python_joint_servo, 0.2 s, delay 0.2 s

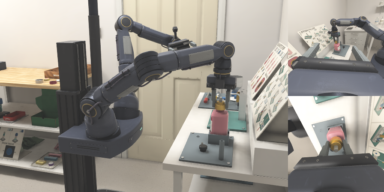R joints 5 53 53 57 124 -98 -46, 580 -112 168, 0 0 -100, 99 -13 0, 42. L joints 3 -10 -33 108 63 90 57, 361 263 356, 47 -88 -7, -87 -44 -22, 110. Torso joints 414. Base. Camera 637 -1323 519, -29 92 -26, 95 30 -2
right.servo_j([0.095, 0.924, 0.930, 0.990, 2.166, -1.708, -0.807])
right.gripper.move(0.042)
left.servo_j([0.049, -0.176, -0.574, 1.880, 1.092, 1.579, 0.994])
left.gripper.move(0.110)
torso.move(0.414)
base.move(0.000, 0.000, 0.000)

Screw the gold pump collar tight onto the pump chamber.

right.servo_j([0.055, 0.888, 0.813, 0.992, 2.252, -1.668, 0.005])
right.gripper.move(0.034)
left.servo_j([0.049, -0.176, -0.574, 1.880, 1.092, 1.580, 0.995])
